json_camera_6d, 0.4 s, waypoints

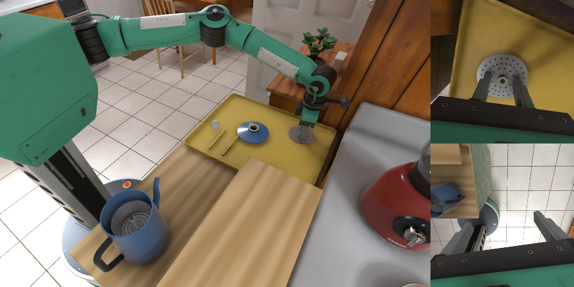R -315 197 173, 2 67 74, -40 68 -61, 110. L 314 -41 813, 2 68 73, -40 68 -62, 38. Base. Camera 1459, -2 -67 -74
{"right": {"position": [-0.315, 0.197, 0.173], "rotation": [0.918, 0.281, -0.279, -0.396, 0.684, -0.613], "gripper": 0.110}, "left": {"position": [0.314, -0.041, 0.813], "rotation": [0.918, 0.275, -0.286, -0.396, 0.681, -0.616], "gripper": 0.038}, "base": [0.000, 0.000, 0.000]}

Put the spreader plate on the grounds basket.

{"right": {"position": [-0.315, 0.197, 0.173], "rotation": [0.918, 0.282, -0.279, -0.396, 0.684, -0.613], "gripper": 0.110}, "left": {"position": [0.314, -0.040, 0.813], "rotation": [0.918, 0.275, -0.286, -0.396, 0.681, -0.616], "gripper": 0.000}, "base": [0.000, 0.000, 0.000]}
